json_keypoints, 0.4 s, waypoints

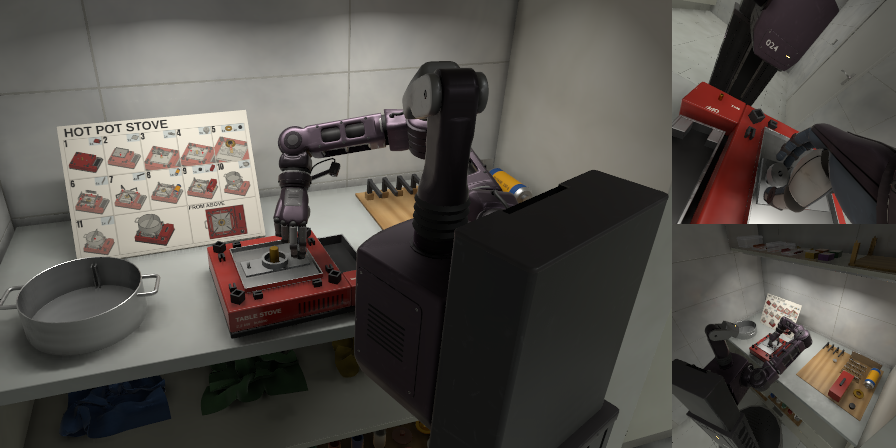R 443 -59 90, 0 0 -100, -76 65 0, 33, tips 13 16 105, 20 62 105, 5 62 105, -8 34 55, -18 32 50. Base. Camera -339 466 643, 69 -55 -47, -62 -79 1
{"arm": {"points": [443.4, -59.0, 210.2, 463.3, -75.8, 90.1, 423.1, -41.5, 90.3], "thumb": [12.5, 16.4, 104.8], "index": [19.7, 61.8, 105.4], "middle": [5.1, 61.8, 105.3], "ring": [-8.5, 34.3, 55.1], "little": [-18.3, 32.4, 50.3]}, "base": [0.0, 0.0, 0.000]}

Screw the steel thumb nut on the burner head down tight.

{"arm": {"points": [444.0, -58.5, 209.7, 453.6, -66.6, 89.7, 433.9, -49.8, 89.8], "thumb": [13.2, 33.3, 101.0], "index": [19.5, 49.1, 103.7], "middle": [5.1, 51.8, 103.5], "ring": [-8.5, 34.2, 55.1], "little": [-17.7, 32.9, 49.3]}}
